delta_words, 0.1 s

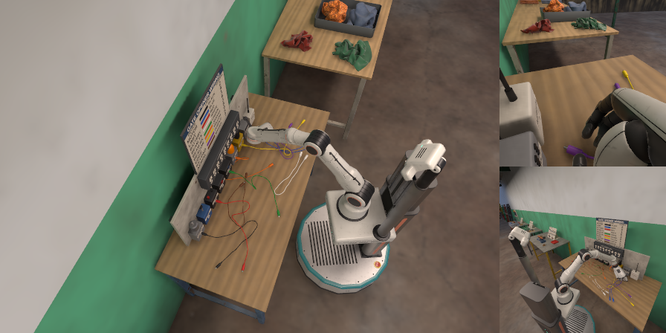R -46 1789 1273, -36 86 36, 84 14 52, 14, tips 24 41 155, 25 93 157, 8 62 106, -14 57 94, -30 55 84. Base. Camera 1819, -5 87 50, 100 5 0

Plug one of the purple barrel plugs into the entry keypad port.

R left 7 down 16 away 9 tipaway 1 cw 2 open 1t500500500i500500500m500500500r500500500l500500500 B500500500
